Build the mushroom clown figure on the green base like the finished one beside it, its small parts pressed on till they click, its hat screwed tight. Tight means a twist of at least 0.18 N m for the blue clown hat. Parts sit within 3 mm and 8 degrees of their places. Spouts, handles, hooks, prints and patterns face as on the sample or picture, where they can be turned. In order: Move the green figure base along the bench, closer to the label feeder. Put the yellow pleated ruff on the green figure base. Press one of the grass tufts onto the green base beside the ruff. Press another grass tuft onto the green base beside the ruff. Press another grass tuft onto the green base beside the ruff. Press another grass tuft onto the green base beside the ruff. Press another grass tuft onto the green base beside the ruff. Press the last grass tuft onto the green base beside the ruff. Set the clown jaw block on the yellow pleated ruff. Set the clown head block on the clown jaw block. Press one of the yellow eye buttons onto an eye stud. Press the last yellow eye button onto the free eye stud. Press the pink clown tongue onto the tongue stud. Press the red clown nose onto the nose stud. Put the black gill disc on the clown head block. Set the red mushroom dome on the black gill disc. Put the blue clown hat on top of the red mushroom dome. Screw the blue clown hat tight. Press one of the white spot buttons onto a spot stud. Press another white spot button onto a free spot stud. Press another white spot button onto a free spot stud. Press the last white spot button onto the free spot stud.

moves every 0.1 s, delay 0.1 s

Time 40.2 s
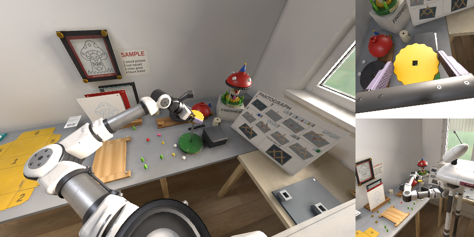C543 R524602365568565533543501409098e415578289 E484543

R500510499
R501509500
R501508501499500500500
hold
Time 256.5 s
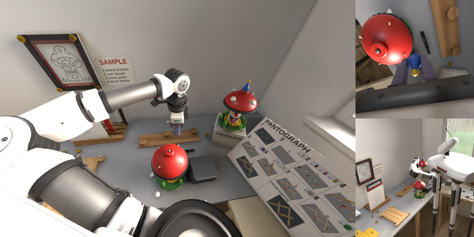C543 R499598333499600500500500600029e428543279 E518543

R501498452499503499500
R508504464499502500500
R511506476499502500500
R508505489
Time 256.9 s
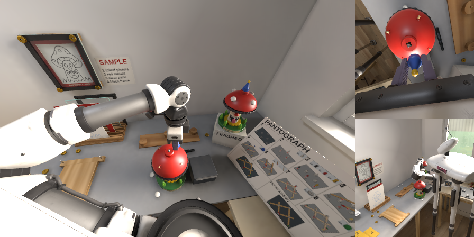C543 R499597316499600500503500600029e423544267 E518543

hold
hold
hold
R491501501
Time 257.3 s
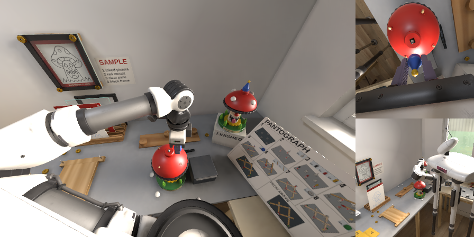C543 R500598314500600499504501600029e424544267 E518543

R482502501501500500500
R477502501
R479502501
R487504501
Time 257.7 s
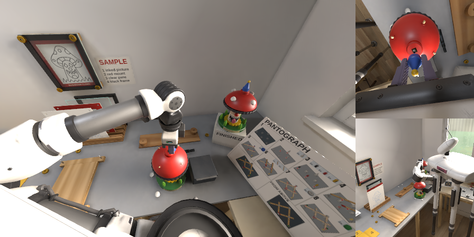C543 R494599314500600500504500600029e421547262 E518543

R495507501
R499508500
R500508500
R500508500
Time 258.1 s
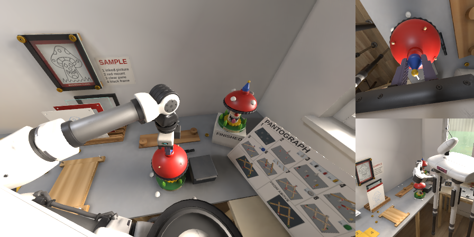C543 R491601315500600500504500600029e420549259 E518543

R500508500
R500507499
hold
hold
R500503499499522500500e497515508
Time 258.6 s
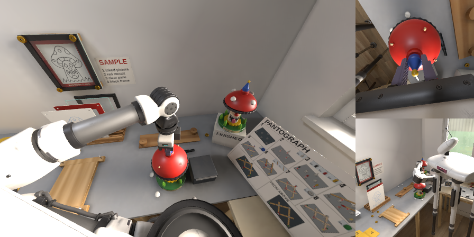C543 R491603315500600501504499600029e420549259 E518543

R501502499499545500500
R501502499499558500500
R501502499499559500500e497520510
R501502499499559500500e497513505
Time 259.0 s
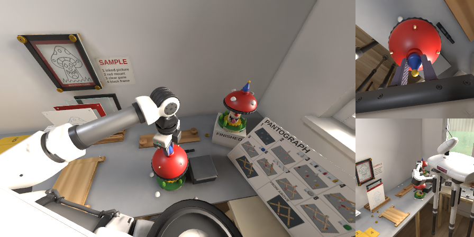C543 R491603315500600501549500587029e418557263 E518543

R501502499500560500500e500501500
R501502499500560500500e499506502
R501502499499560500500e500500501
R501502499499559500500e500501501
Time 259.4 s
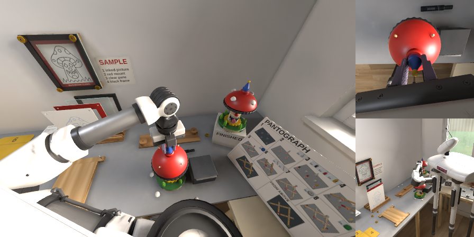C543 R491603315500600501597500525029e418560264 E518543

R500502499499559500500e500498499
R500502499500559500500e499505501
R500502499500560500500e499503500
R500502499499560500500e500499500
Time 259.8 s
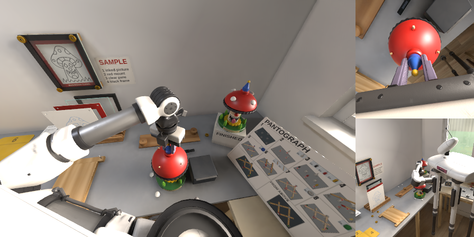C543 R491603315500600501585500448028e418560264 E518543

R500502499499560500500e500500500
R500502499499559500500e499498498
R500502499500559500500e499505501
R500502499500559500500e500500500
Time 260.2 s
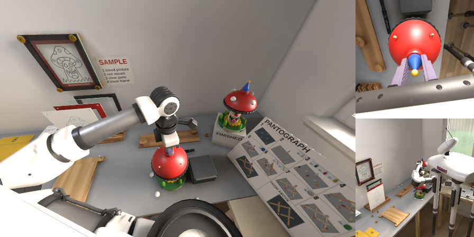C543 R492603315500600500521500402028e418560264 E518543

R500502499499560500500e500502502
R500502499499560500500e500499500
R500502499499560500500e500498499
R500502499499559500500e500499500
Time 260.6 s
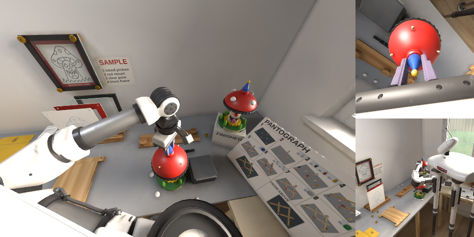C543 R492603315500600500444500417028e418560265 E518543

R500502499500559500500e500501500
R500502499500559500500e500504502
R500502499499560500500e500497499
R500502499499560500500e500504503
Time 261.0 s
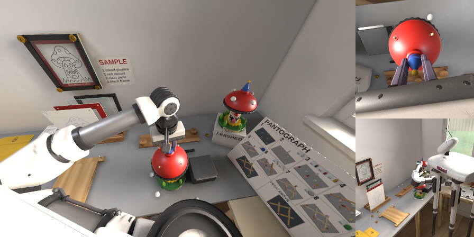C543 R491603315500600500402500482028e418560264 E518543

R500502499499556500500
R500502499500537500500
R501502499500516500500
hold
